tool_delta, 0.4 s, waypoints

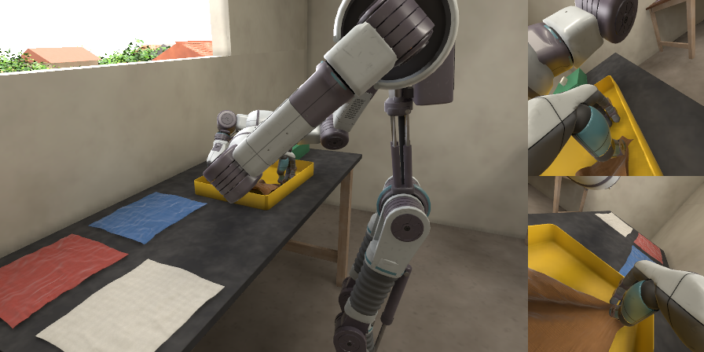R -190 526 1358, 0 100 -1, -41 -1 -91, 0, tips 22 49 153, 29 69 154, 6 67 154. L 75 538 1396, 2 100 4, -50 4 -86, 39, tips 21 -28 153, 30 -88 155, 6 -88 154. Base. Camera 565, -1 35 94, 100 3 0

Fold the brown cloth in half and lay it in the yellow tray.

R500500501500500500509t500495500i500504500m500505501 L500500501500500500499t501499501i500500500m500501500 B500500500
